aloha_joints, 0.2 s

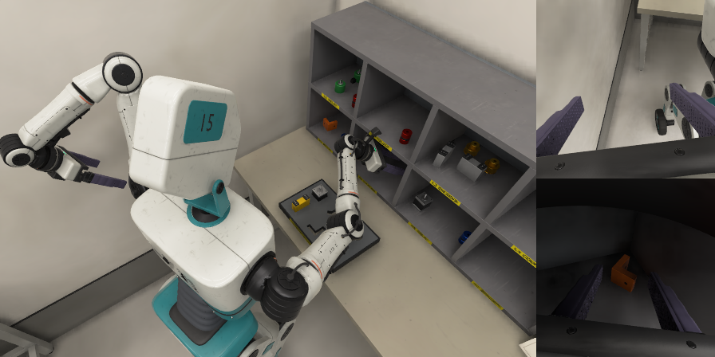R joints 67 1 -53 47 -11 -86 79, 748 -228 905, 60 -62 -50, -72 -70 0, 68. L joints 159 14 26 125 31 101 15, -1 401 1101, 53 2 -85, 4 -100 0, 128. Torso joints 296. Camera -141 -409 1847, 45 44 -78, 65 -76 -5
[2.773, 0.243, 0.455, 2.188, 0.534, 1.767, 0.255, 1.00, 1.168, 0.011, -0.929, 0.815, -0.189, -1.505, 1.383, 0.53, 0.296]

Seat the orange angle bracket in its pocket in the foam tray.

[2.773, 0.244, 0.456, 2.188, 0.535, 1.767, 0.255, 1.00, 1.234, -0.085, -0.924, 0.506, -0.205, -1.355, 1.446, 0.53, 0.296]
